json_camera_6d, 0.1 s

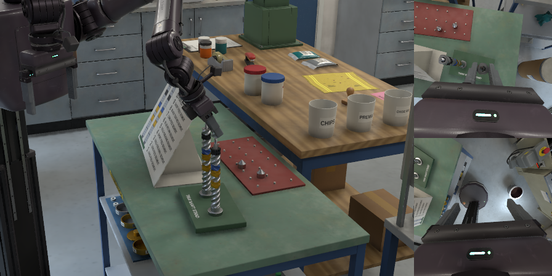R -343 -83 1330, 0 92 40, -58 33 -75, 110. L 24 -22 1649, 46 72 53, 39 37 -84, 26. Base. Camera 924, 0 -92 -40
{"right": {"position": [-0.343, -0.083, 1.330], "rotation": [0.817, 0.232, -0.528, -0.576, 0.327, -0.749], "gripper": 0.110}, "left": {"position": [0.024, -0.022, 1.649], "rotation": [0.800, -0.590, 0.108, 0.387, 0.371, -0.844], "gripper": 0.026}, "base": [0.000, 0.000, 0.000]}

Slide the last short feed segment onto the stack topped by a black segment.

{"right": {"position": [-0.343, -0.083, 1.330], "rotation": [0.817, 0.231, -0.528, -0.576, 0.327, -0.749], "gripper": 0.110}, "left": {"position": [0.024, -0.016, 1.651], "rotation": [0.801, -0.589, 0.108, 0.387, 0.371, -0.844], "gripper": 0.016}, "base": [0.000, 0.000, 0.000]}
